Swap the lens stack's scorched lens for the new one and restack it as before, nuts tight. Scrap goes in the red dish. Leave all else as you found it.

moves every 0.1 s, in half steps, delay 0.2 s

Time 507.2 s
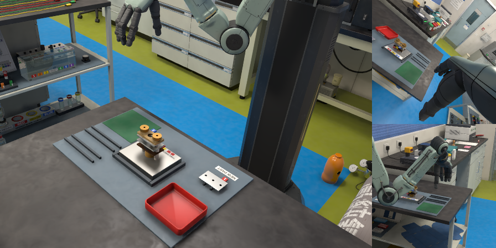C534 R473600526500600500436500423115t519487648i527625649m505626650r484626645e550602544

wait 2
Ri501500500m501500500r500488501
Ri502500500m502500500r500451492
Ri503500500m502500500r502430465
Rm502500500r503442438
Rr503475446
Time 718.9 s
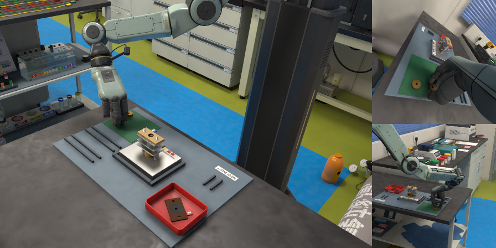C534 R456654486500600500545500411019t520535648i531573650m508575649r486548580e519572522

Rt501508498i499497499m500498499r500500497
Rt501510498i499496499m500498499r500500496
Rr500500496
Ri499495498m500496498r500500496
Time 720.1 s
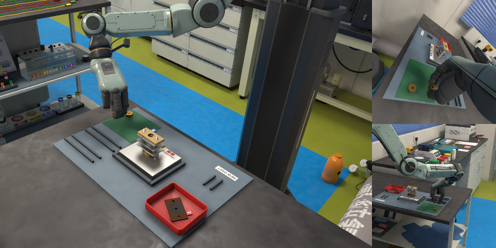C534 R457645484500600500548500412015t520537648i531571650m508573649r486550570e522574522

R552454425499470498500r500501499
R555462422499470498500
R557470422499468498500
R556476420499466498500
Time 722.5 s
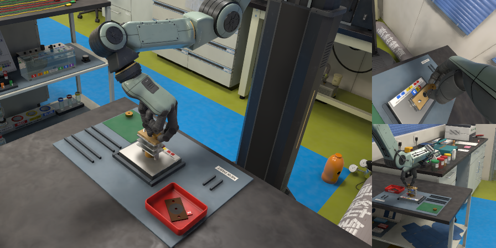C534 R492632437500600501592500461015t520538648i531571650m508573649r486552567e529571496

R500506500500506500500
R500502500500536500500
R500502500500570500500
R500502500500586500500
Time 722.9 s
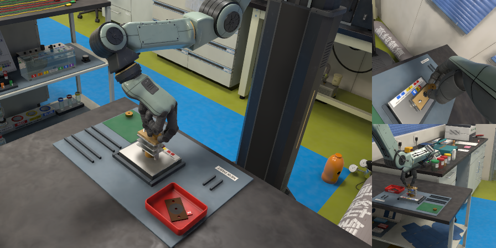C534 R492632437500600501590500456015t520538648i531571650m508573649r486552567e530572496

R500502500500590500500
R500502500498590501500
R500502500498586501500
R500502500498582501500
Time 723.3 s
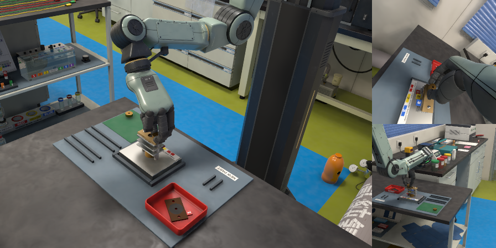C534 R492632437501600501545500411015t520538648i531571650m509573649r486552567e541580508

R500502500500576500500
R498502501500570500500
R498502501499566502500
R500500500499562502500
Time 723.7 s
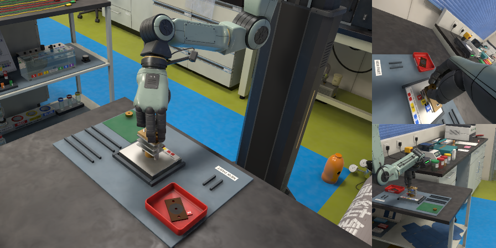C534 R492632437502600500487501401015t520538648i531571650m509573649r486552567e557586517

R498498501501560502500
R498496501501558502500
R498494501499544502500
R498494501499520502500
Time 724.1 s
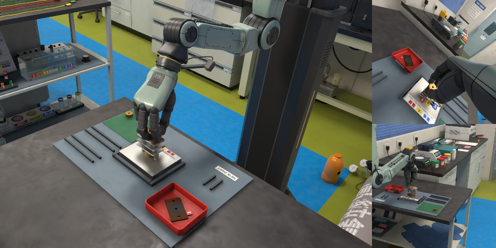C534 R492632437502600499443500418015t520538648i531571650m509573649r486552567e566588522

hold
R498496501500500500500
hold
Rt500506498i499497499m500497499
R498500501502500501500t500501500i500501500m500500501
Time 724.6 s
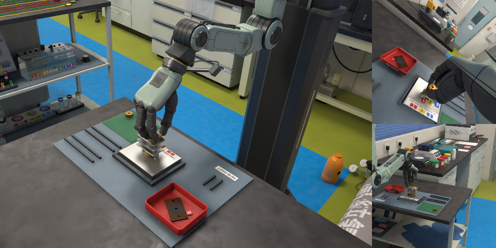C534 R492632437501600499432500427015t520538649i531571650m509573649r486552567e568588524

R498502501t500499500m500501500
R498502501i500501500
Rt500499500i500501500m500501500
R500502500i500501500m500502500
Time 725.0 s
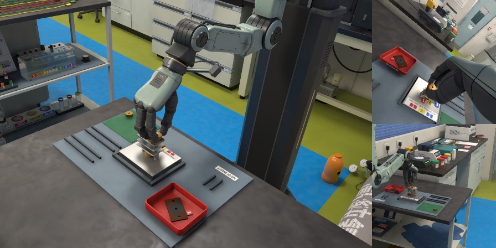C534 R491632437500600500431500427018t521536649i531573650m509574650r486552567e568588523

R499500488t500496500i500505500m500505500r500500501
R495494468t499492500i499511500m500508500r500498506
R493492458t499493499i500508500r500497508
R492496463t500498499i500504500r500497508
R488498472t500504499r500499506
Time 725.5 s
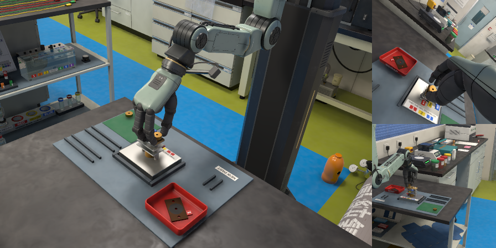C534 R491632434500600500432500427032t519528649i531579650m509579649r486551569e566588521

R481498483t500507499r500500504
R474498495t499508499
R469498507t497509499
R470500519t494508499r500500501
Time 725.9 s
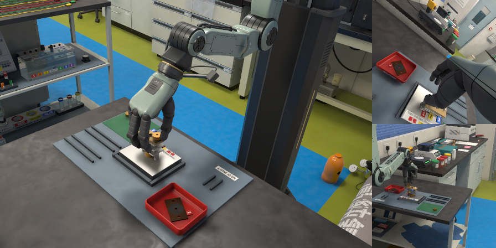C534 R489632428500600500432500427041t522522649i531583650m509582650r486548578e563587517

R475500528t489506499
R484500533t487500500
R498500532t491496500
R511500524t497495501
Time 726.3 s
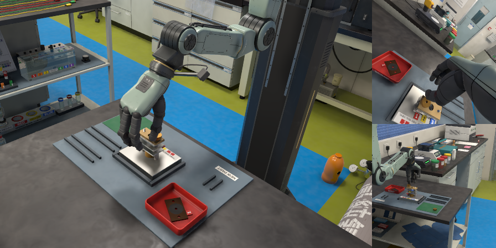C534 R483631430500600500431500427028t522535647i531583650m509582650r486548580e561587516

R518500514t503497501
R522500504t504498501
R526502495t504499501
R527502484t505498501
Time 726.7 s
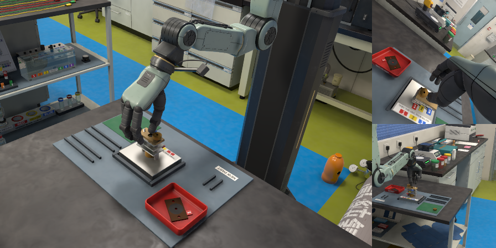C534 R485631436500600500431500427033t516531648i531583650m509582650r486548580e563587519

R524502475t507499501
R516504468t509502500
R503504466t510506500
R488504472t506508499
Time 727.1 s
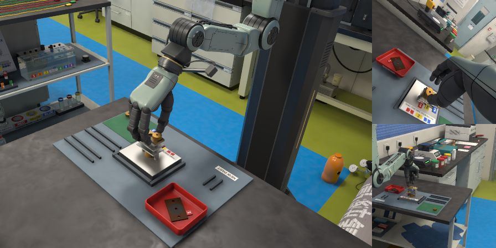C534 R489631434500600500432500427039t514524649i531583650m509582650r486548580e565588520

R479502483t502507499
R474498497t498503500
R473498508t496500500
R478500517t494498500
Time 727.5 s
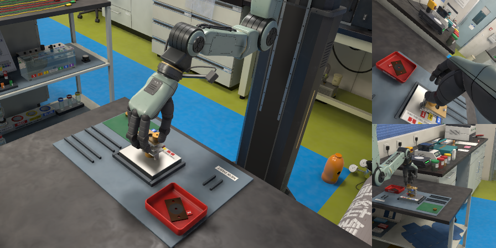C534 R488632428500600500432500427033t524531649i531583650m509582650r486548580e562587516

R480500524t492497500
R487500528t493495500
R498502532t494493501
R513502525t496491501
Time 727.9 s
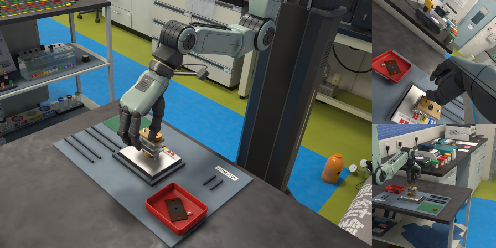C534 R483631430500600500431500427028t522535648i531583650m509582650r486548580e561587516

R521500515t500497501
R524500504t502499500
R528502494t503501500
R524500483t505501500
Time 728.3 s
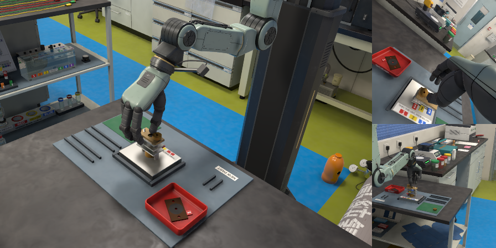C534 R485631436500600500432500427035t516528649i531583650m509582650r486548580e563587519

R522500473
R514502469t508505500
R502502468t508508500
R487500475t505510499
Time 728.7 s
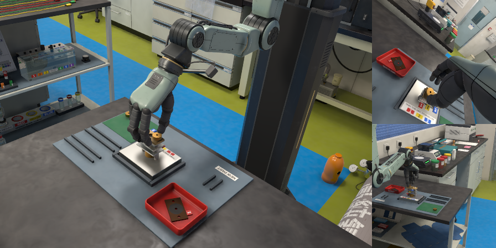C534 R490631434500600500432500427040t515523649i531583650m509582650r486548580e565588520

R479500483t501508499
R474500497
R473498508t497500500
R477500515t495497500
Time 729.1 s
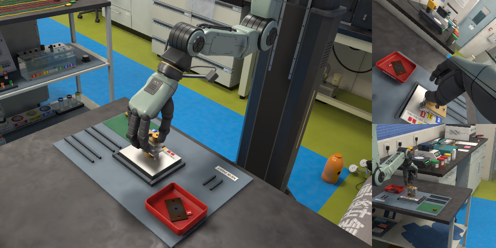C534 R488632428500600500432500427031t524532649i531583650m509582650r486548580e563587517

R479500522t493495500
R487500528t493494501
R498500532t494492501
R513500525t495491501
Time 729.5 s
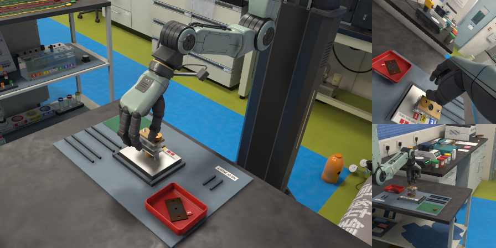C534 R483632430500600500432500427028t523535648i531583650m509582650r486548580e561587516

R521500517t499495501
R524500504t502499500
R527502492t503501500
R524502483
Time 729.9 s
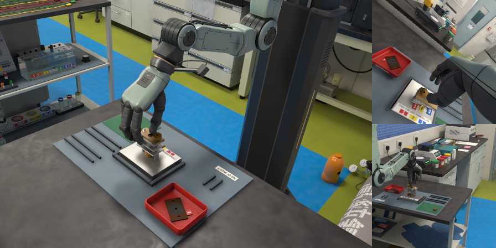C534 R485631436500600500432500427036t516528649i531583650m509582650r486548580e563587519

R520500476t506503500
R512500470t507506500
R501500466t507509500
R488500472t505510499
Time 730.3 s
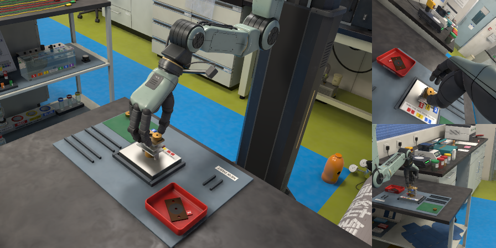C534 R490632434500600500432500427040t515523649i531583650m509582650r486548580e565588520

R479500483t502510499
R474500497t500505499
R473498508t497501500
R476500517t495499500
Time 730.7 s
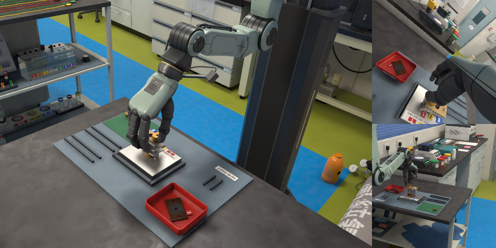C534 R489632428500600500432500427031t524532649i531583650m509582650r486548580e563587517

R478500525t493496500
R487500528t493495500
R498502530t494493501
R511500524t495491501
